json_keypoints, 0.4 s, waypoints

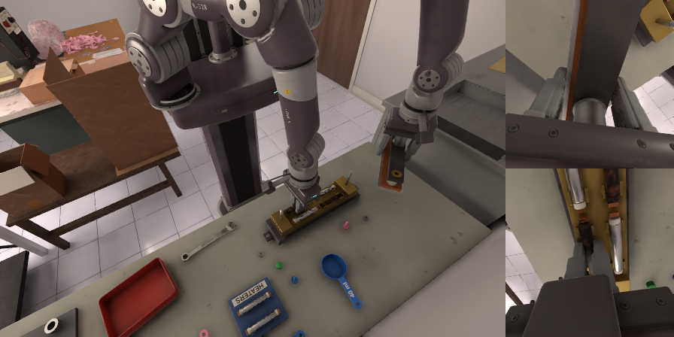R 374 -8 873, 0 0 -100, 100 0 0, 11. L 416 267 965, -1 0 -100, -80 -60 0, 56. Base. Camera 632 -238 1436, -60 25 -76, 48 87 -9
{"right": {"points": [374.4, -7.9, 992.7, 358.2, -8.5, 872.8, 389.4, -8.4, 872.7]}, "left": {"points": [416.2, 266.7, 1085.5, 385.4, 244.4, 965.5, 445.7, 290.0, 965.4]}, "base": [0.0, 0.0, 0.000]}

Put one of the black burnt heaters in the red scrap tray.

{"right": {"points": [373.6, -8.5, 1005.3, 363.1, -9.0, 885.4, 383.2, -9.0, 885.3]}, "left": {"points": [415.8, 266.5, 1089.5, 389.1, 247.3, 969.5, 441.3, 286.8, 969.4]}, "base": [-0.1, 0.0, 0.000]}
